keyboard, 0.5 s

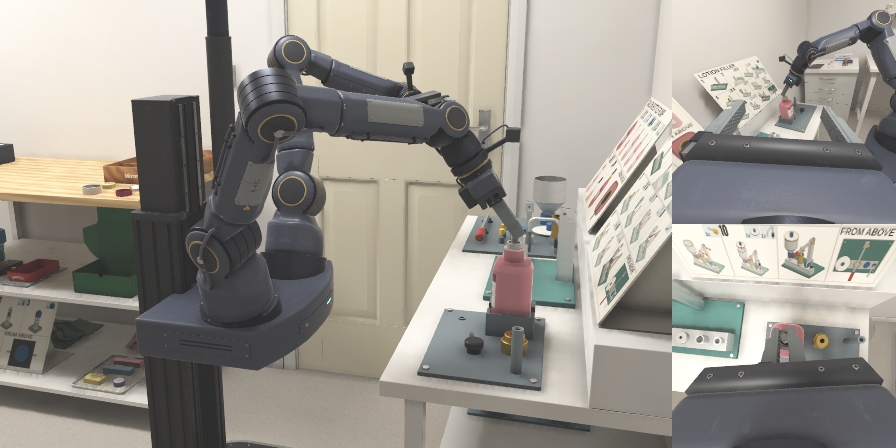R 309 324 1172, 57 82 -8, -14 1 -99, 10. L 211 163 1596, 18 7 -98, -96 22 -16, 110. Base. Camera 519, 0 26 97, 100 2 0

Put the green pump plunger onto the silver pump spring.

R> f1 z15
